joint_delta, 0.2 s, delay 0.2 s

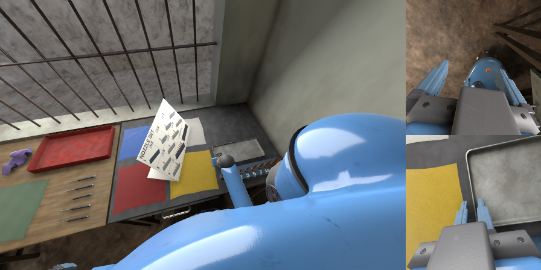R joints 8 -22 119 -2 -69 3, 401 -265 863, 46 -9 -88, -19 -98 0, 19. L joints 73 0 108 0 -108 -28, 180 550 883, 0 0 -100, 71 -71 0, 94. Torso joints 745. Base. Head -25 54. Camera 97 -30 1661, 53 -24 -81, -41 -91 0

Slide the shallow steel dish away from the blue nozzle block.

R500500499500500500481 L500500500500500500500 B500500500
